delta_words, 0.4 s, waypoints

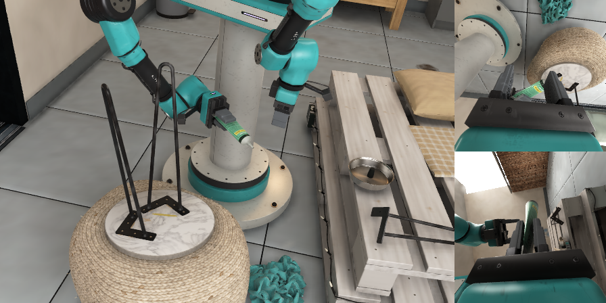R 62 698 1102, 60 6 -80, -5 100 3, 14. L 206 639 1064, -7 100 7, -30 5 -95, 57. Camera 1221, 5 59 81, 100 -9 0

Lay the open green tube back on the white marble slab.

R right 0 tipaway 0 close 3 L left 89 up 9 near 16 tipnear 5 cw 33 tipleft 3
